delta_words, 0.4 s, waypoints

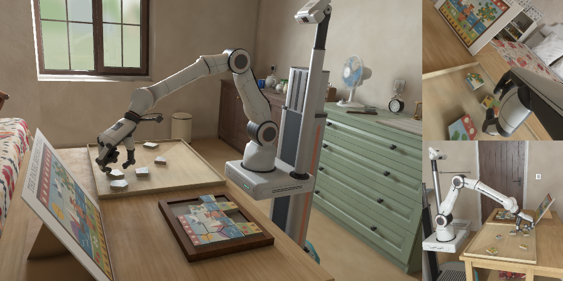R -318 498 1155, -1 100 -2, -67 -2 -74, 28, tips 23 32 155, 23 101 157, 9 62 105, -14 57 94, -30 56 85. Base. Camera 529, 2 30 96, 100 -7 0

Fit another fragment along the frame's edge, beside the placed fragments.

R left 5 down 1 away 2 cw 1 tipleft 1 close 1i500500500m500500500r500500499l500500500 B500500500
